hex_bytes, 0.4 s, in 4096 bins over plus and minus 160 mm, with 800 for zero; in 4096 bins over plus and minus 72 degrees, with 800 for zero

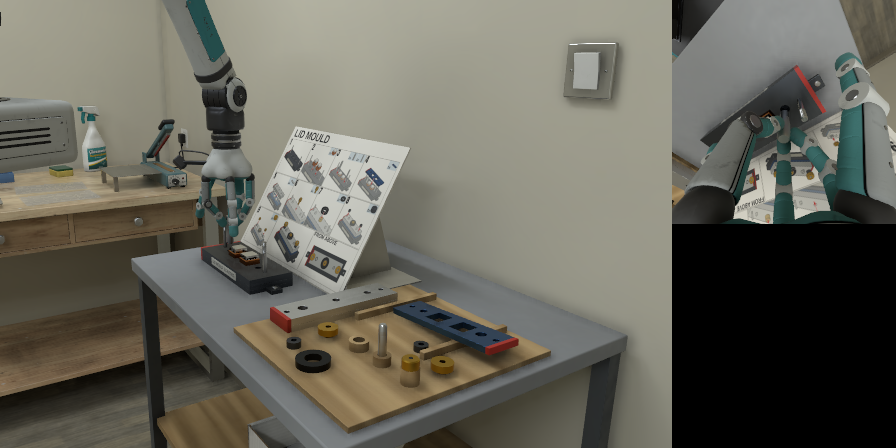R -218 317 1211, 0 100 -1, 84 1 55, 10, tips 0 -13 146, 89 -29 145, 8 11 146, -8 11 147, -89 -29 145. Base. Camera 413, 0 26 97, 100 -1 0

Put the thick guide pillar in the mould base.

81E7FE85A800800800FFF800800800800800800800800800800800800800800800800800800
